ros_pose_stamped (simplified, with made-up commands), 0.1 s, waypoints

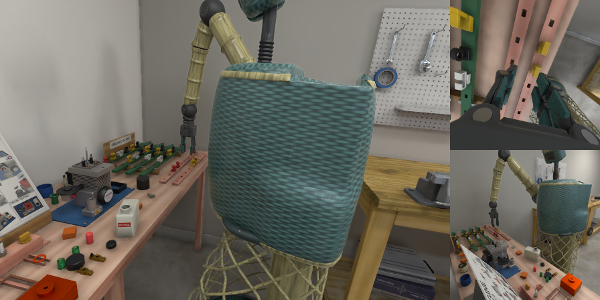R 542 -381 108, 1 -1 -100, -98 -21 0, 40. Base. Camera -151 749 529, 36 -88 -29, -91 -40 7
pose: {position: {x: 0.5425, y: -0.3806, z: 0.1081}, orientation: {x: 0.778, y: -0.629, z: 0.004, w: 0.000}}
gripper: {position: 0.0401}
base: {forward: 0.0000, left: 0.0000, turn_left: 0.000}

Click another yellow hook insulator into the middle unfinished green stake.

pose: {position: {x: 0.5194, y: -0.3965, z: 0.0648}, orientation: {x: 0.777, y: -0.629, z: 0.004, w: 0.002}}
base: {forward: 0.0000, left: 0.0000, turn_left: 0.001}
